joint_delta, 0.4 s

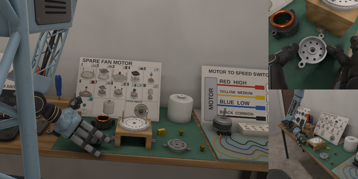R joints -1 89 12 116 -128 76 -76, 529 -70 806, 46 -64 -62, -81 -59 1, 68, tips 0 -48 176, 30 99 175, 0 43 178, -30 107 171. Torso joints 793. Base. Camera -286 -278 1285, 95 6 -32, 9 -99 6

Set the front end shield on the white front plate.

R517414514580514501495485t500521496i500500500m500468492r500494504 T502 B500500500
